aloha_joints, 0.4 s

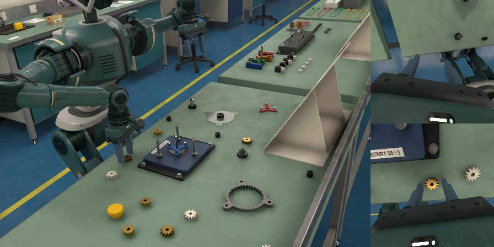R joints 110 65 -124 134 -95 73 59, 319 -247 21, 1 0 -100, 15 -99 0, 46. L joints 149 96 -115 141 -72 104 29, 271 324 191, 19 -7 -98, -35 -94 0, 61. Torso joints 354. Base. Camera 1054 -1020 669, -48 75 -46, 86 51 -6
[2.599, 1.675, -2.015, 2.462, -1.262, 1.821, 0.504, 0.56, 1.920, 1.143, -2.163, 2.345, -1.662, 1.271, 1.024, 0.42, 0.354, 0.000, 0.000, 0.000]

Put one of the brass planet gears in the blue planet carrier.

[2.599, 1.675, -2.015, 2.462, -1.263, 1.821, 0.504, 0.56, 1.896, 1.133, -2.172, 2.341, -1.694, 1.256, 1.038, 0.39, 0.354, 0.000, 0.000, 0.000]
